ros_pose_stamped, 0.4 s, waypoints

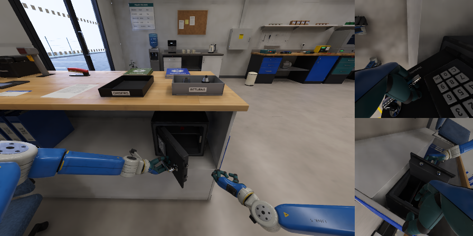R 500 -234 569, 92 -26 -29, 27 96 0, 23, tips 16 20 106, 16 74 108, 6 43 74. L 580 57 558, 64 -77 -2, 14 9 99, 7, tips 15 -35 125, 21 -58 125, 4 -58 125. Base. Head 0 32. Camera 142 0 1110, 85 0 -53, 0 -100 0
right_pose: {position: {x: 0.4996, y: -0.2340, z: 0.5689}, orientation: {x: 0.113, y: 0.796, z: -0.080, w: 0.590}}
right_gripper: {position: 0.0230}
right_thumb: {thumb_x: 0.0164, thumb_y: 0.0205, thumb_z: 0.1060}
right_index: {index_x: 0.0165, index_y: 0.0738, index_z: 0.1075}
right_middle: {middle_x: 0.0062, middle_y: 0.0432, middle_z: 0.0741}
left_pose: {position: {x: 0.5795, y: 0.0566, z: 0.5584}, orientation: {x: 0.649, y: 0.297, z: 0.181, w: 0.677}}
left_gripper: {position: 0.0073}
left_thumb: {thumb_x: 0.0148, thumb_y: -0.0355, thumb_z: 0.1247}
left_index: {index_x: 0.0207, index_y: -0.0581, index_z: 0.1252}
left_middle: {middle_x: 0.0037, middle_y: -0.0575, middle_z: 0.1248}
base: {forward: 0.0000, left: 0.0000, turn_left: 0.000}
head: {pan: 0.001, tilt: 0.560}

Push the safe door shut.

right_pose: {position: {x: 0.5001, y: -0.2342, z: 0.5685}, orientation: {x: 0.111, y: 0.796, z: -0.081, w: 0.589}}
right_thumb: {thumb_x: 0.0165, thumb_y: 0.0206, thumb_z: 0.1060}
right_index: {index_x: 0.0166, index_y: 0.0744, index_z: 0.1075}
right_middle: {middle_x: 0.0062, middle_y: 0.0433, middle_z: 0.0739}
left_pose: {position: {x: 0.6096, y: 0.0166, z: 0.5584}, orientation: {x: 0.599, y: 0.389, z: 0.278, w: 0.642}}
left_gripper: {position: 0.0093}
left_thumb: {thumb_x: 0.0148, thumb_y: -0.0354, thumb_z: 0.1247}
left_index: {index_x: 0.0207, index_y: -0.0582, index_z: 0.1252}
left_middle: {middle_x: 0.0038, middle_y: -0.0611, middle_z: 0.1266}
base: {forward: 0.0002, left: 0.0001, turn_left: 0.000}
